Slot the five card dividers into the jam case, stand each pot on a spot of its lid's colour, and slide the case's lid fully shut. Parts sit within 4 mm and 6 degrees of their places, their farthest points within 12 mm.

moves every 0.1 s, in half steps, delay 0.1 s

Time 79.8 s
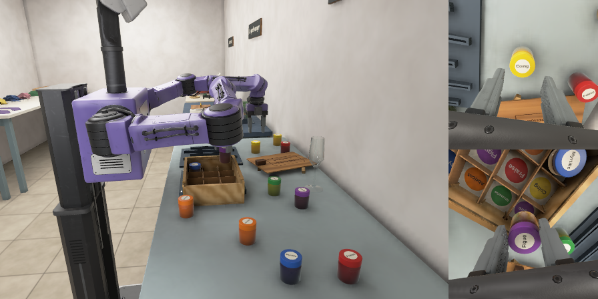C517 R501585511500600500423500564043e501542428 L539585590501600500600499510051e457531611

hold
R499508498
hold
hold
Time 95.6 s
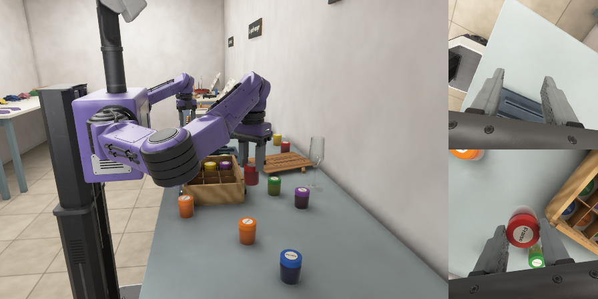C517 R519576452500600500423500564043e478543381 L454584627501600500591499541051e376561619

R416500632
R416498632
R416498632e562476587
R416498632e560474599
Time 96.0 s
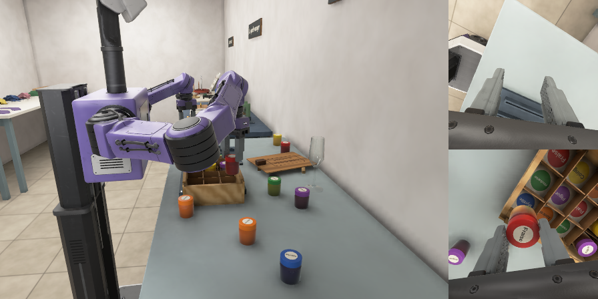C517 R506576472500600499423500564043e487540391 L454584627501600500591499541051e376561619

R418500628e555476609
R428500614e544476603
R439500594e533482592
R458502562
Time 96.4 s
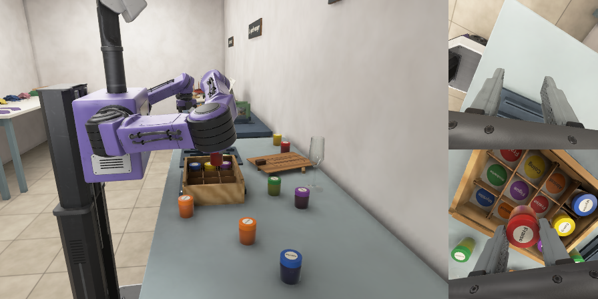C517 R494576492500600499423500564043e496536407 L454585627501600500591499541051e376561619

R478506535
R491528515
R497552503
R500564500e504546500
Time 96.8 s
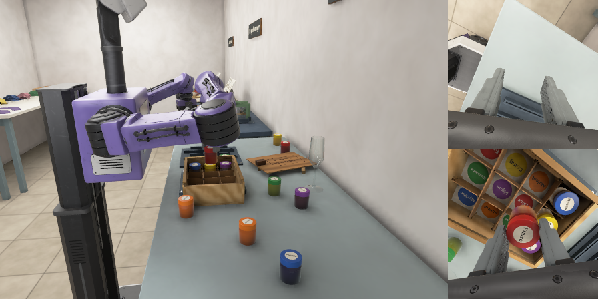C517 R490579498500600500423500564043e498537415 L454584627501600500591499541051e376561619

R500562500e504546498
R500542500
hold
R500508500
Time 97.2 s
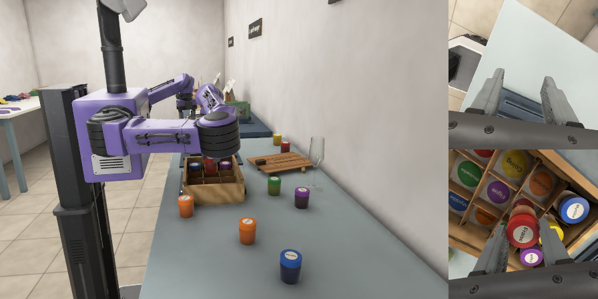C517 R490587498500600500423500564043e499543415 L454584627501600500591499541051e376561619

hold
hold
hold
R497510499500498500500
R497522499
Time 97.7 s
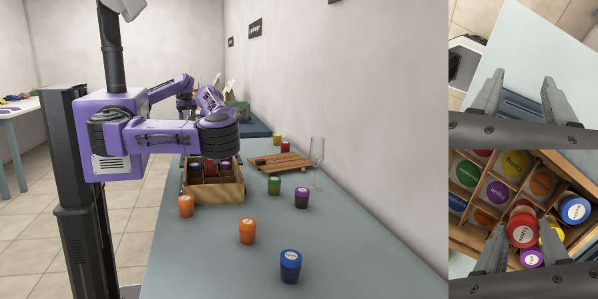C517 R490588498500600500423500564043e499543415 L454584627501600500591499541051e376561619

R497532499
R500536500
R500534500e500530500
R500530500
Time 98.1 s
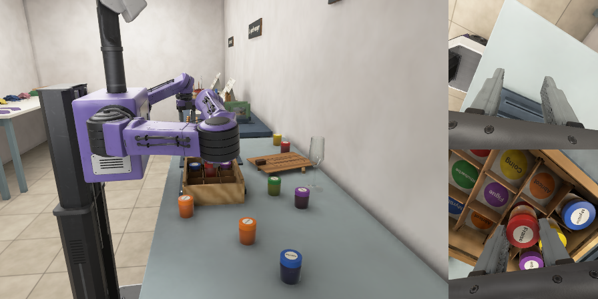C517 R489592498500600500423500563043e499545415 L454584627501600500591499541051e376561619

R500524500
R500520500
R500514500
hold
